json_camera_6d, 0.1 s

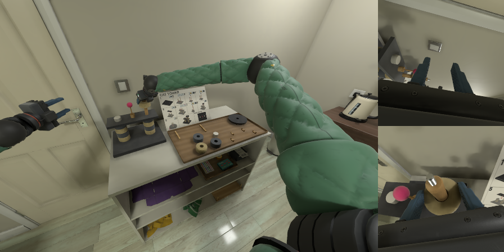R -292 -164 817, -51 24 83, 74 -38 56, 68. L -567 -93 566, 6 -57 82, 1 -82 -57, 44. Base. Head -22 34. Camera 1467, 1 -82 -57
{"right": {"position": [-0.292, -0.164, 0.817], "rotation": [-0.448, -0.894, -0.022, 0.735, -0.383, 0.560], "gripper": 0.068}, "left": {"position": [-0.567, -0.093, 0.566], "rotation": [-0.998, -0.038, 0.045, 0.006, -0.824, -0.567], "gripper": 0.044}, "base": [0.000, 0.000, 0.000], "head": [-0.388, 0.595]}

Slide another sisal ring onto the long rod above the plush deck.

{"right": {"position": [-0.292, -0.131, 0.840], "rotation": [-0.450, -0.893, -0.018, 0.736, -0.382, 0.559], "gripper": 0.058}, "left": {"position": [-0.567, -0.093, 0.566], "rotation": [-0.998, -0.039, 0.044, 0.007, -0.824, -0.567], "gripper": 0.044}, "base": [0.000, 0.000, 0.000], "head": [-0.386, 0.595]}
